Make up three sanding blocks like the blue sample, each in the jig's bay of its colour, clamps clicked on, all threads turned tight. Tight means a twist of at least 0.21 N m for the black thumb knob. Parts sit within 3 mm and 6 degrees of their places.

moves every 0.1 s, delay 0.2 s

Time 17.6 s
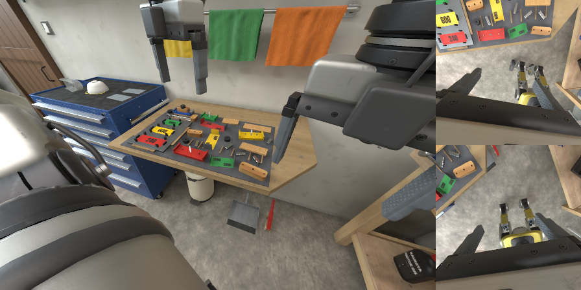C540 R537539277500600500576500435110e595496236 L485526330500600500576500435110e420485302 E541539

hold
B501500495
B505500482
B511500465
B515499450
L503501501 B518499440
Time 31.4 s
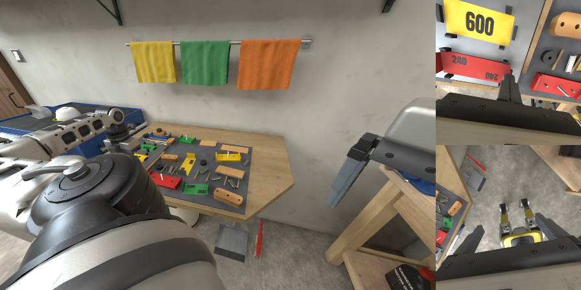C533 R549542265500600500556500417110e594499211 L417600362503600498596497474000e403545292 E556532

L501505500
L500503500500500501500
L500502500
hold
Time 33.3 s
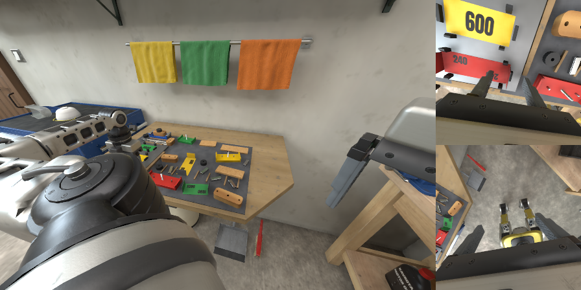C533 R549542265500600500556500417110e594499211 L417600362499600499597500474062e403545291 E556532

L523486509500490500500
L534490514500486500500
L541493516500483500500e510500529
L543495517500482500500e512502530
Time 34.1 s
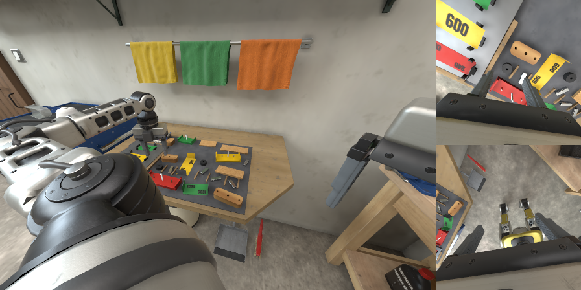C533 R549542266500600500556500417110e594498211 L443590372499600499599501511062e408542307 E556532

L543498517501482500500e522496530
L542499518501482500500
L543499518500482499500
L543500517500482499500
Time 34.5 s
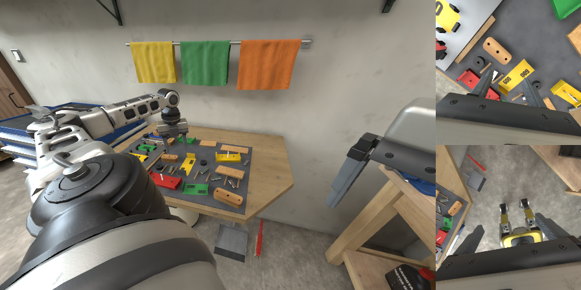C533 R549542266500600500556500417110e594499211 L462589379499600500593501537062e417540321 E556532

L543501516501483500500
L543501516501483500500
L542501517500482500500
L542502518500482500500
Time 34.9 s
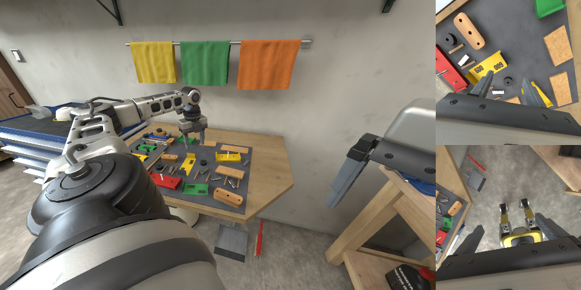C533 R549542265500600500556500417110e594499211 L481590387500600500580501560062e430537333 E556532

L543503517501482500500
L543503517501482500500
L543504517501483500500
L543505517501483499500e547495511
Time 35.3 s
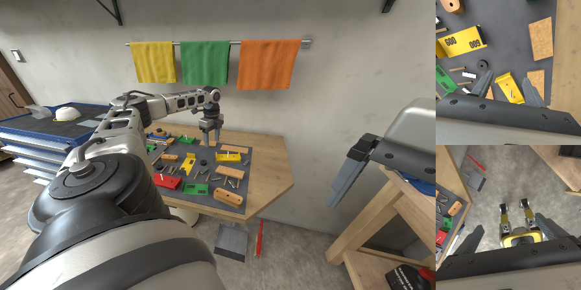C533 R549542265500600500556500417110e594499211 L500591394499600500560501580062e446535343 E556532

L541507517500483499500
L538508516501484500500
L532512513501487500500
L522512509501491500500
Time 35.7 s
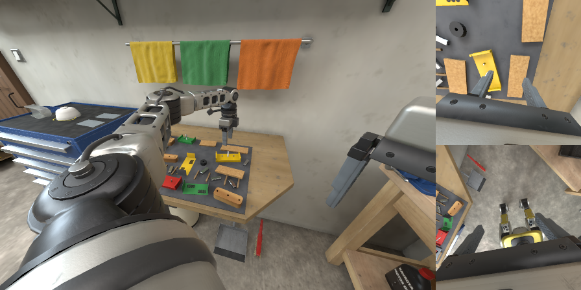C533 R549541265500600500556500417110e594499211 L520593402500600500535501594062e473534348 E556532

L511510505500495500500
L503507502
L500504501
L500503500
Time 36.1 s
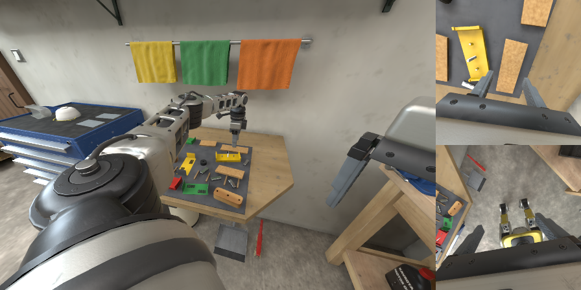C533 R549541265500600500556500417110e594499211 L526598405500600500526500596062e482537348 E556532

hold
hold
hold
hold
L499505501
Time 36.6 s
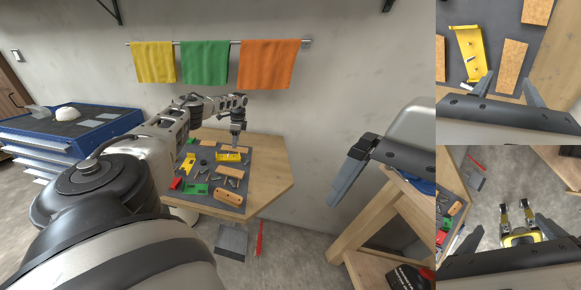C533 R549541265500600500556500417110e594499211 L526599405500600500527500596062e482537348 E556532

L498510502501500500500
L499514502
L499515501
L500514500
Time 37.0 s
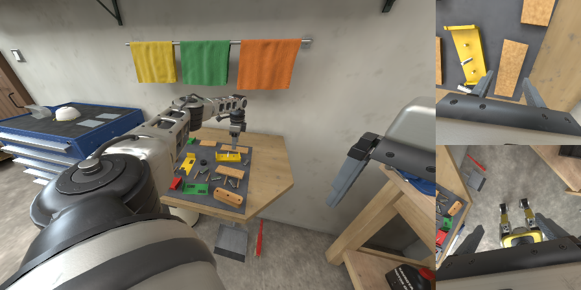C533 R549541265500600500556500417110e594499211 L526602405500600501527499596062e483539348 E556532

L500510500
L500506500
L500504500
hold
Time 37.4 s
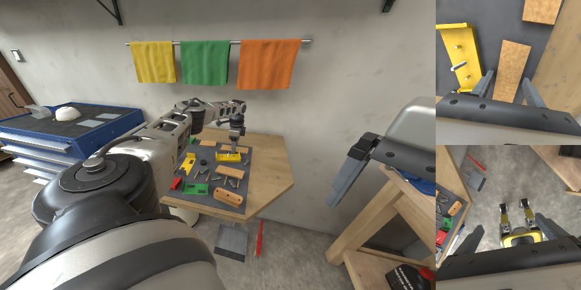C533 R549541265500600500556500417110e594499211 L526607405500600501527499596062e483541348 E556532

hold
hold
L500500500500500500482
hold
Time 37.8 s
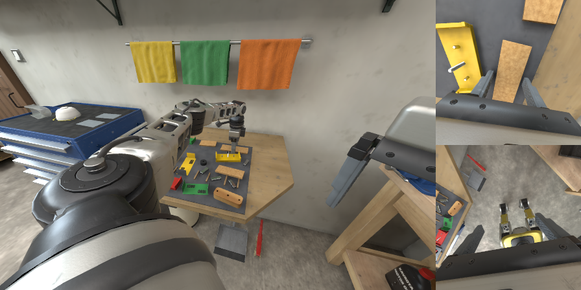C533 R549541265500600500556500417110e594499211 L526607405500600501527499596062e483541348 E556532

hold
hold
L500495500500500500494
L500486500
L495478499
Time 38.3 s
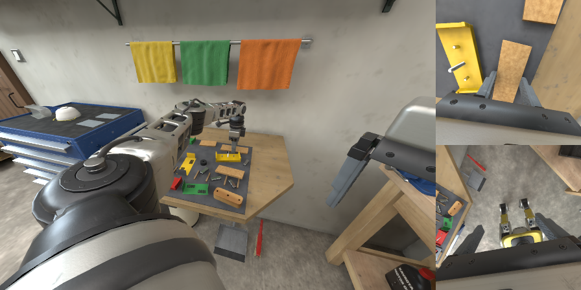C533 R549541265500600500556500417110e594499211 L526607405500600501527499596049e483541348 E556532

L486475496
L473477492
L461480488
L453484485499500501500e447491493
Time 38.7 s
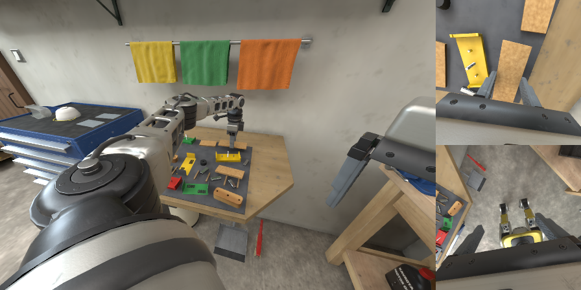C533 R549541265500600500556500417110e594499211 L520597404500600501527499596049e473536348 E556532

L451487484
L451490484500500501500
L450492484
L450493484
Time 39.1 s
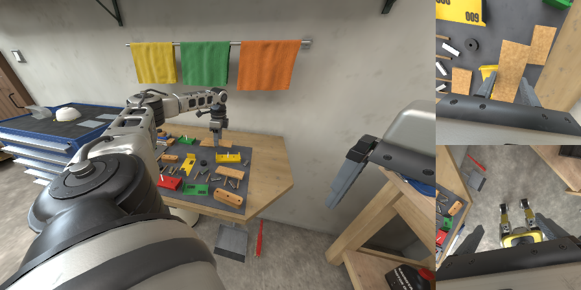C533 R549542266500600500556500417110e594499211 L502592398499600501527499596049e455535346 E556532

L450494484499500501500
L450495484e463507476
L450496484500500501500e465509473
L450496484500500501500e468510473
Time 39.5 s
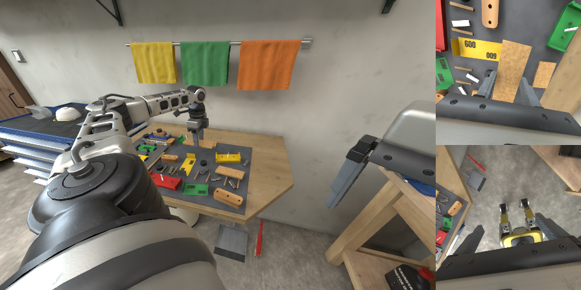C533 R549542266500600500556500417110e594499211 L480589391498600501527499596049e435536337 E556532

L450497485e471508472
L449498485e474507472
L449498484500500501500e476508470
L450499484
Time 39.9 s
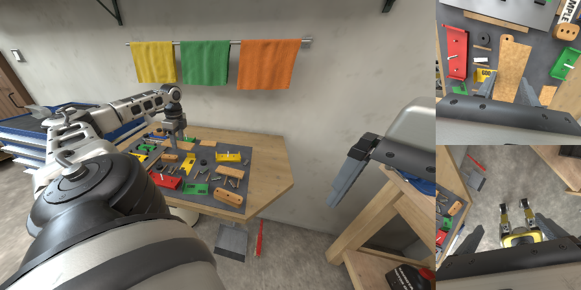C533 R549541265500600500556500417110e594499211 L457587384498600501527499596049e421540325 E556532

L450500484500500501500
L449501484
L449501484500500501500
L450502485e488502474
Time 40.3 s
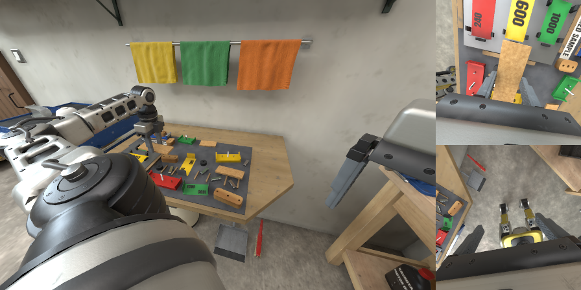C533 R549542266500600500556500417110e594499211 L435587377497600502527499596049e411543312 E556532

L450504485500500502500e490503475
L452506485e492503478
L456509486e494503481
L466511489
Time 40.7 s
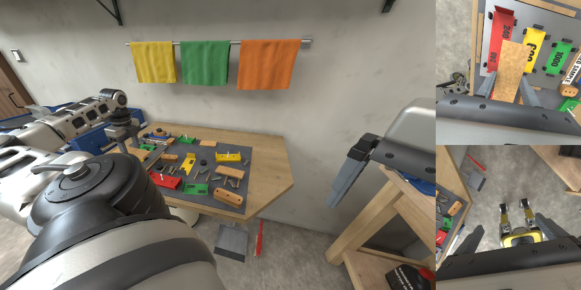C533 R549542265500600500556500417110e594499211 L413588370495600502527500596049e405543300 E556532

L479512494
L489509497
L496506499
L500504500
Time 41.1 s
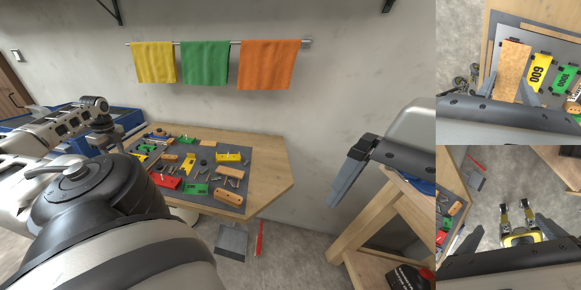C533 R549542265500600500556500417110e594499211 L400593366495600502527500596049e403545293 E556532

hold
hold
L500500500
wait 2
L500503500
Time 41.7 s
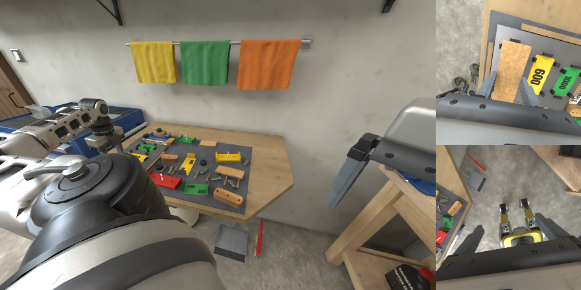C533 R549542265500600500556500417110e594499211 L400594366495600502527500596049e403545293 E556532

L500506500
L500507500
L500507499
L501505499
L502503499
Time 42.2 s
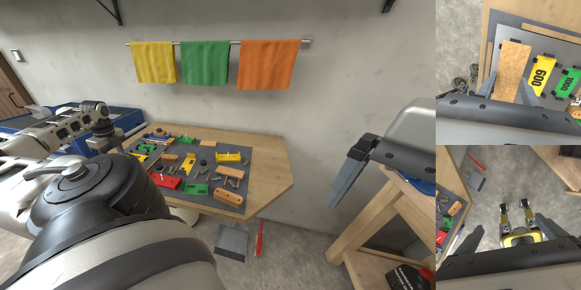C533 R549542265500600500556500417110e594499211 L400596366495600502527500596049e403546293 E556532

L502504500500500499500
L501505500500500498500
L500507500499500497500
L499508500499500497500
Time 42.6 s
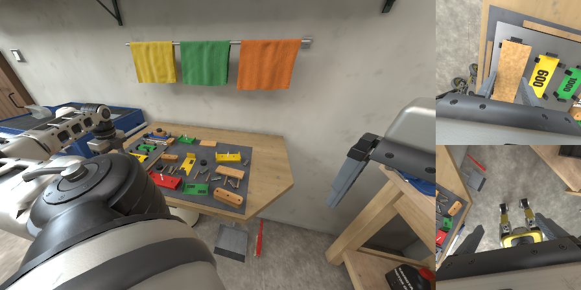C533 R549542265500600500556500417110e594499211 L400598366495600502527500596049e403546293 E556532

L500510501499500497500
L500510500
L500509500
L500507500
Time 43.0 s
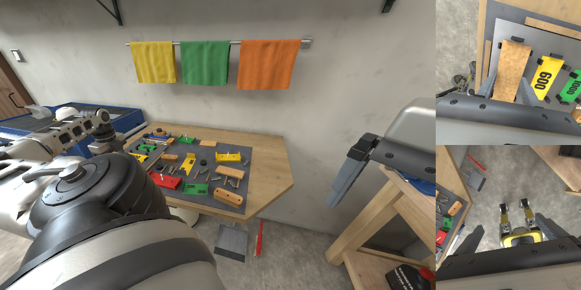C533 R549542265500600500556500417110e594499211 L400602366500600500527500596049e404548294 E556532

hold
hold
L500500500
hold
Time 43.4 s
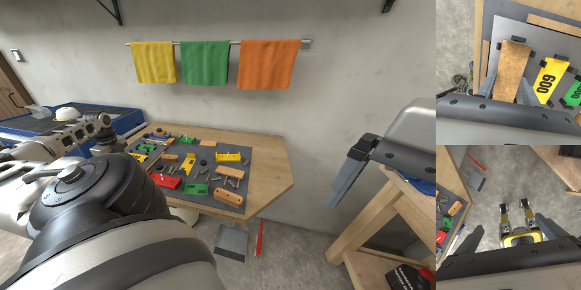C533 R549542265500600500556500417110e594499211 L400605366500600500527500596049e404549294 E556532

L500500500500500500510
L500500500500500500509
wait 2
L500499500
L500493500
L501485499
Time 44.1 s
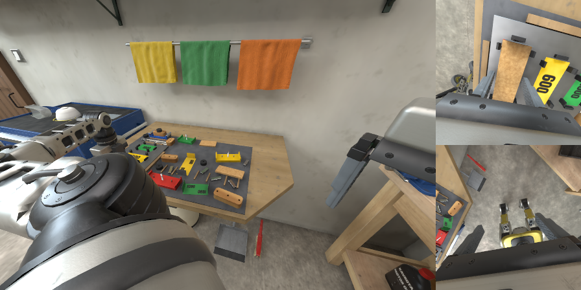C533 R549542265500600500556500417110e594499211 L400605366500600500527500596058e404549294 E556532

L510481497
L521480493
L534481489
L544483485500501499500e498501491
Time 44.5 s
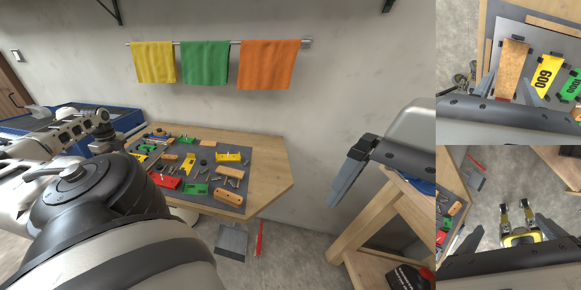C533 R549542265500600500556500417110e594499211 L403598365500600500527500596058e403546292 E556532

L548486484
L550489484500501500500e498490497
L551493484
L551496484499501500500
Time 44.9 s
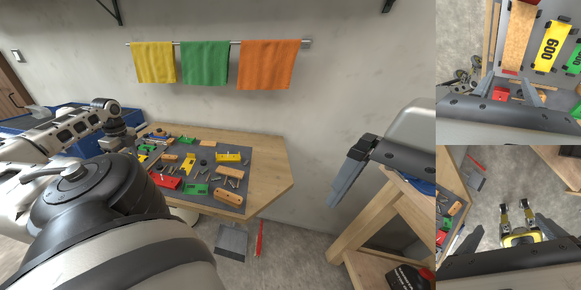C533 R549542266500600500556500417110e594499211 L422591359500600501528499596058e402545290 E556532

L547499485
L541503486499501499500
L529507490
L517509495
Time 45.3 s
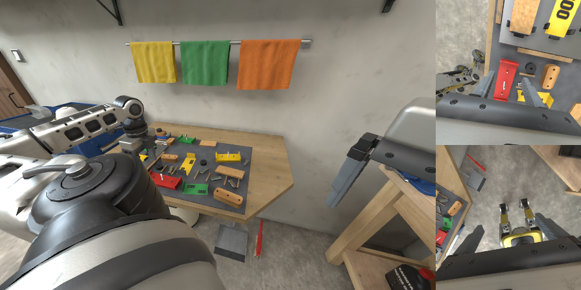C533 R549542265500600500556500417110e594499211 L443590352499600500529500596058e403543293 E556532

L508508498
L503505499
L500503500
hold
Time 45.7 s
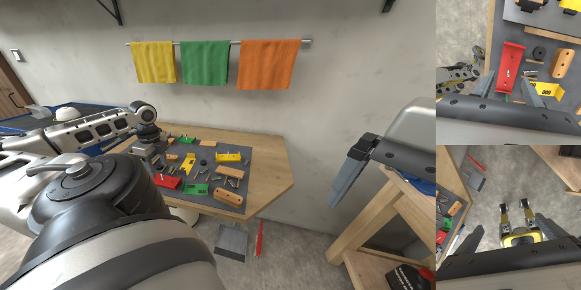C533 R549542265500600500556500417110e594499211 L450593350500600500529500596058e404543295 E556532

hold
hold
hold
L499508501e500505499
L499517501501500500500e501507499
